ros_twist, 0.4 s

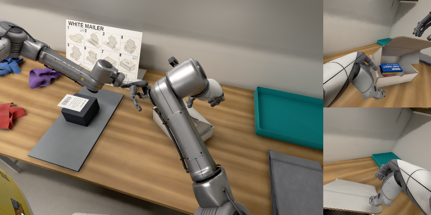R 688 -35 254, 9 24 -97, 94 -35 0, 61, tips 12 12 134, 25 90 135, 6 89 135, -11 90 131. L 623 176 107, -7 -73 -68, -100 9 0, 43, tips 12 -10 134, 16 -92 135, 7 -47 80, -11 -43 71. Base. Camera 265 -282 754, 46 47 -76, 74 -67 3

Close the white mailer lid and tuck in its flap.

right_twist: {linear: {x: 0.000, y: 0.000, z: 0.000}, angular: {x: 0.00, y: 0.00, z: 0.00}}
right_gripper: {position: 0.061}
right_thumb: {thumb_x: 0.000, thumb_y: 0.000, thumb_z: 0.000}
right_index: {index_x: 0.000, index_y: 0.000, index_z: 0.000}
right_middle: {middle_x: 0.000, middle_y: 0.000, middle_z: 0.000}
right_ring: {ring_x: 0.000, ring_y: 0.000, ring_z: 0.000}
left_twist: {linear: {x: 0.000, y: -0.003, z: 0.000}, angular: {x: 0.00, y: 0.00, z: 0.00}}
left_gripper: {position: 0.042}
left_thumb: {thumb_x: 0.000, thumb_y: 0.000, thumb_z: 0.000}
left_index: {index_x: 0.000, index_y: 0.000, index_z: 0.000}
left_middle: {middle_x: 0.000, middle_y: 0.000, middle_z: 0.000}
left_ring: {ring_x: 0.000, ring_y: 0.000, ring_z: 0.000}
cmd_vel: {linear: {x: 0.000, y: 0.000}, angular: {z: 0.000}}
